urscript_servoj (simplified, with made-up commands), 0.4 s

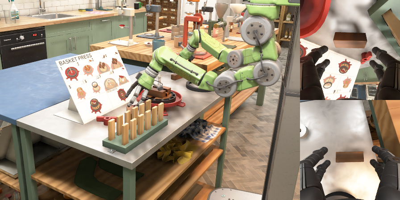R joints 34 -24 79 56 158 93 -128, 528 -469 79, 50 -21 -84, -39 -92 0, 102, tips 18 -59 147, 18 59 147, -18 59 147, -18 -59 147. L joints -8 -21 72 61 131 102 90, 590 203 76, 49 24 -84, -44 90 0, 102, tips 18 59 147, 18 -59 147, -18 -59 147, -18 59 147. Torso joints 675. Base. Camera 87 1549 630, 28 -89 -36, -95 -30 2
right: servoj([0.5950, -0.4216, 1.3755, 0.9703, 2.7611, 1.6238, -2.2379])
right: rq_move(49)
right: set_thumb([0.018, -0.059, 0.147])
right: set_index([0.018, 0.059, 0.147])
right: set_middle([-0.018, 0.059, 0.147])
right: set_ring([-0.018, -0.059, 0.147])
left: servoj([-0.1401, -0.3611, 1.2553, 1.0634, 2.2789, 1.7739, 1.5751])
left: rq_move(49)
left: set_thumb([0.018, 0.059, 0.147])
left: set_index([0.018, -0.059, 0.147])
left: set_middle([-0.018, -0.059, 0.147])
left: set_ring([-0.018, 0.059, 0.147])
set_torso([0.675])
set_base([0.000, 0.000, 0.0000])

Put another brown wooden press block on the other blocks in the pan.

right: set_thumb([0.019, -0.059, 0.146])
right: set_middle([-0.018, 0.058, 0.147])
right: set_ring([-0.018, -0.059, 0.146])
left: servoj([-0.1328, -0.3439, 1.2046, 1.0558, 2.3053, 1.7186, 1.6052])
